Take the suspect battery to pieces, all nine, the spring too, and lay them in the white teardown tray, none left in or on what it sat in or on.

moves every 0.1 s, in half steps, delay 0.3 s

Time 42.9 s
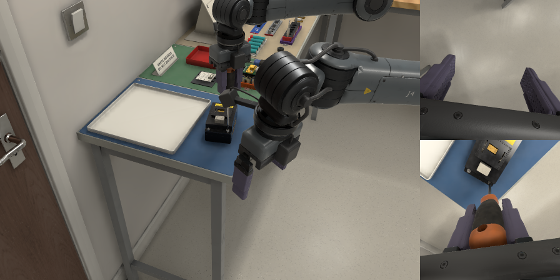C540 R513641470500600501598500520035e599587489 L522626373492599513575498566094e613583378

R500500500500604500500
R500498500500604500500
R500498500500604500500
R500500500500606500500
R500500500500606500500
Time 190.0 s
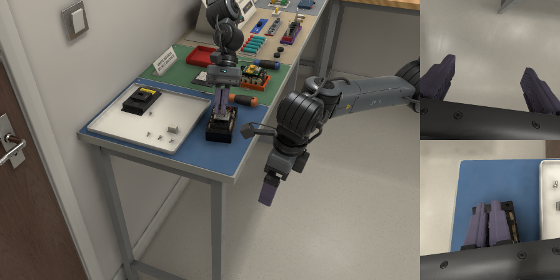C540 R507663474487576437402500521008e508571584 L535661401488599509548498588094e619619437

R426496516500506500500
R410512518500512500500
R403518520500514500500
R400520521500514500500
R399522523500512500500
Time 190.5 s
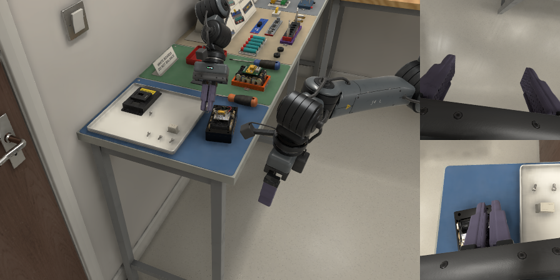C540 R492663477483576438403500526008e507569585 L535661401488599509548498588094e619619437

R402522522500512500500
R409530520500512500500
R423542518500512500500
R457548510
R488548503e498522473
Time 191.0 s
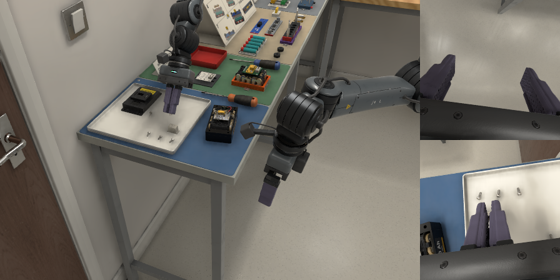C540 R465669483476576440407500537008e506571580 L535661401488599509548498588094e619619437

R500540500
R500526500502500501514
R502514501
hold
hold
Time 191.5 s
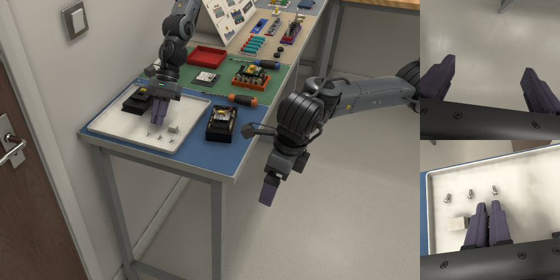C540 R459681485475577441408500540008e506576574 L535661401488599509548498588094e619619437

hold
hold
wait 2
R500478500
R500454500500498500500
R506430500500496500500
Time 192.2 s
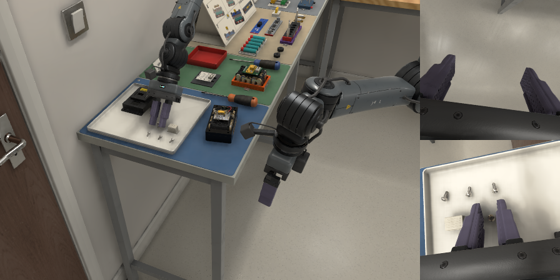C540 R459681485475577441408500540022e506576574 L535661401488599509548498588094e619619437

R523422501498494499540
R552442500498492499540
R582470502500490500540
R597490502500490500540
R597498502500490500540
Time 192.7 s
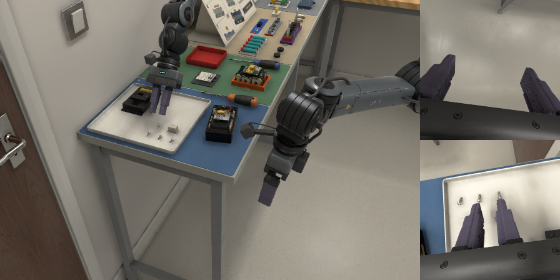C540 R463666485476576440407500537022e506567583 L535661401488599509548498588094e619619437

R597502502500490500529
R597502502500490500500
R599502503500490500500
R592500502498490499500e509502510
R573502502498492499500
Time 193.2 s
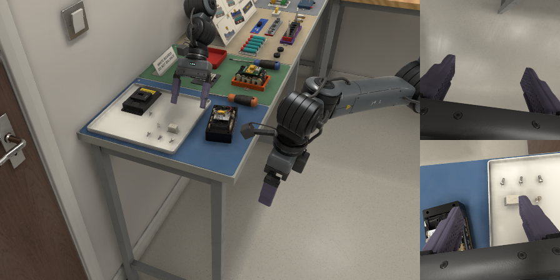C540 R489663485482577438404500528086e510566591 L535661401488599509548498588094e619619437

R548500500500494500500
R524500499
R507500499
hold
hold
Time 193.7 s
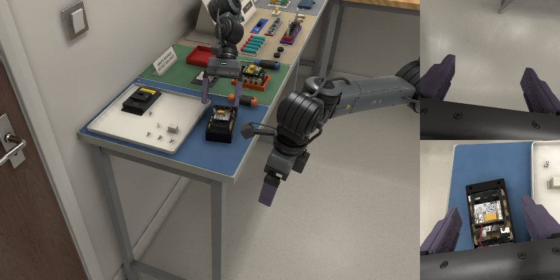C540 R509664486487576437402500521086e511567593 L535661401488599509548498588094e619619437

R497514497
R497528492
R500534489
R499536493500502500500
R500532496
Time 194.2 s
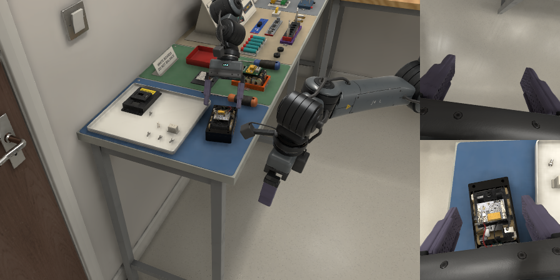C540 R509667485487576437402500520086e511569591 L535661401488599509548498588094e619619437

R499524497
R501514498
hold
hold
R500500500500500500460
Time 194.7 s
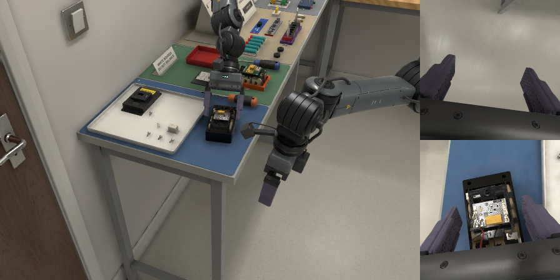C540 R509674483486576437402500521086e511574587 L535661401488599509548498588094e619619437

R500500500500500500460
R500500500500500500460
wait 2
R500500500500500500460
R500500500500500500490
R500500500500500500490
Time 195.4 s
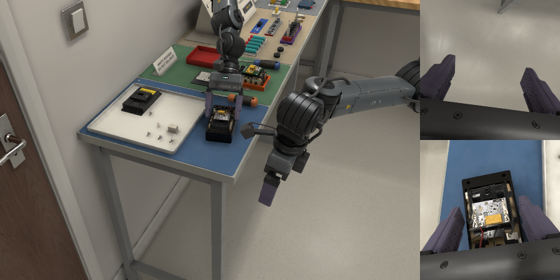C540 R509674483486576437402500521068e511574587 L535661401488599509548498588094e619619437

R500496500500500500490
R500482500
R498466499
R496452498
R497446501
R498450499
R500464500
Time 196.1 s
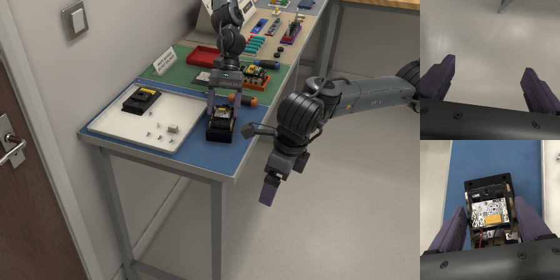C540 R509668484486577437402500521068e511571590 L535661401488599509548498588094e619619437

R500480500
hold
hold
hold
R478490501
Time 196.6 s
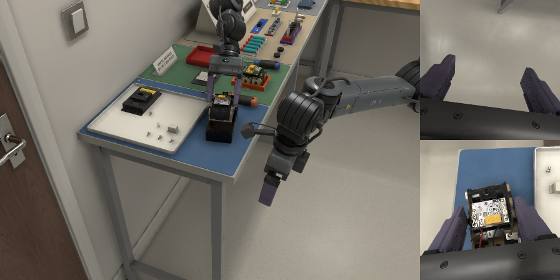C540 R509660484486577437402500521068e511567592 L535661401488599509548498588094e619619437

R454482502
R424486505500504500500
R407496509500508500500
R399502507500508500500e487490486
R397502507499508502500
R397500507499508502500
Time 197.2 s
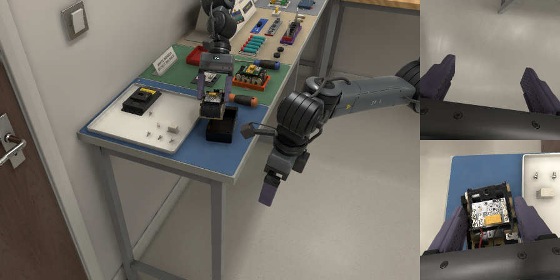C540 R494659485485577437403501524068e510564592 L535661401488599509548498588094e619619437

R401500508500508500500
R398502509500508500500
R397502509499508502500
R399500507499508502500
R401500508500508500500
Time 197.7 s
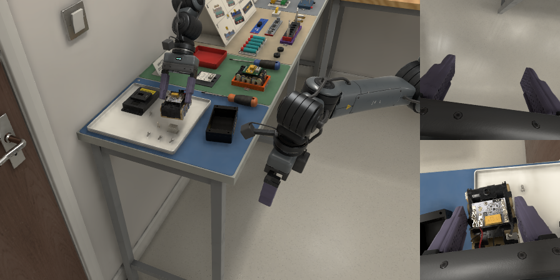C540 R466660487481577439405501531068e506564586 L535661401488599509548498588094e619619437

R398500509500508500500
R399504507499508502500
R416522508501508503500
R437538506502506501500
R466548503
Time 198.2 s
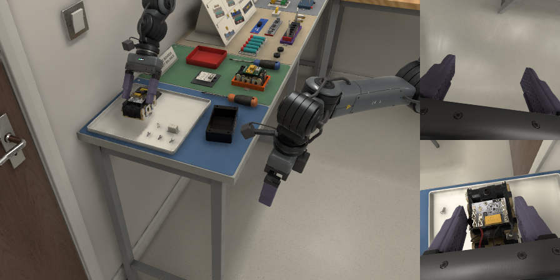C540 R441661489477576440407501537068e502567574 L535661401488599509548498588094e619619437

R488546502
R499536502
R500524500500500500518
R498510499
hold
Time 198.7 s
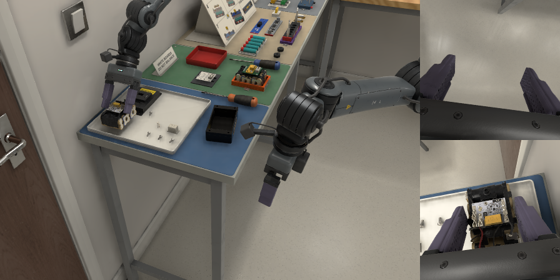C540 R429673490475577441408500540068e501575561 L535661401488599509548498588094e619619437

hold
R501502503
hold
hold
hold
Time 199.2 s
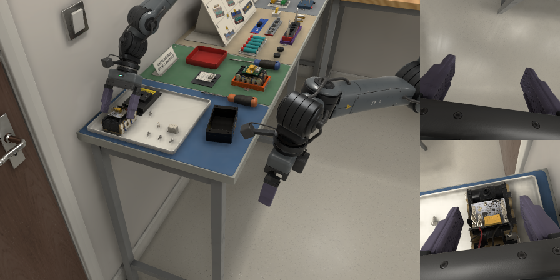C540 R429674490475576441408500540086e501576560 L535661401488599509548498588094e619619437

R500476500
R504452500500498500508
R524438499500494500500
R553442498500492500500
R580470497500492500500
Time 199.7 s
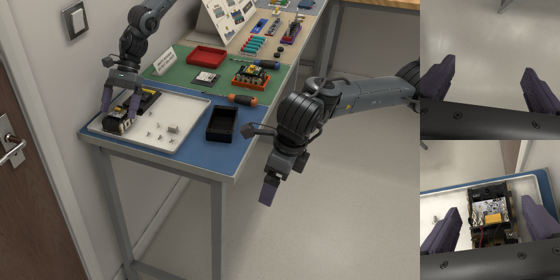C540 R429671489475576441408501540086e501572564 L535661401488599509548498588094e619619437

R597496495500492500500
R604508494500494500500e516488546
R602510495498494499500
R600508494498492499500
R603510498500492500500
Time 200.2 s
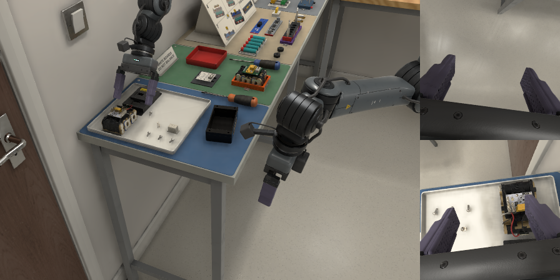C540 R451662489478577440406500533094e504565581 L535661401488599509548498588094e619619437

R604510496500494500500
R602510495501494498500
R602510495500494500500
R602510495498494499500
R601510497498494499500
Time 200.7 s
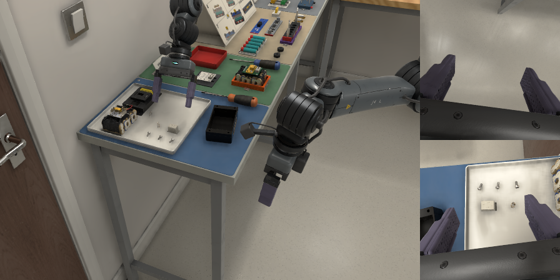C540 R477664488482577438404500528094e508565589 L535661401488599509548498588094e619619437

R595508497500492500500
R578508496
R554504497500496500500
R527502498
hold
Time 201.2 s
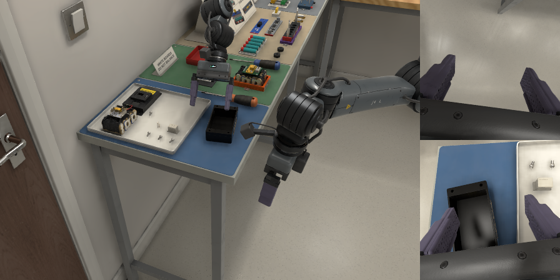C540 R504667486486576437402500522094e512569592 L535661401488599509548498588094e619619437

R500500500
hold
R500504500
R500516496
R499530491
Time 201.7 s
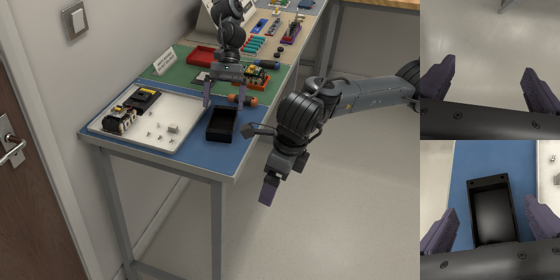C540 R509667486486576437402500521094e512569592 L535661401488599509548498588094e619619437

R500540489e495522476
R499542491e496522474
R497534492
R500528496
R501516498
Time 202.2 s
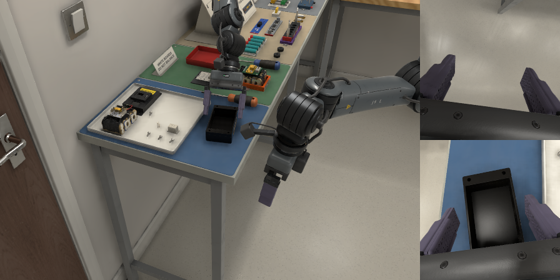C540 R509676484487576437402500521094e511574587 L535661401488599509548498588094e619619437

hold
hold
R500498500500500500460
R500500500500500500460
R498500499500500500460
R500500500
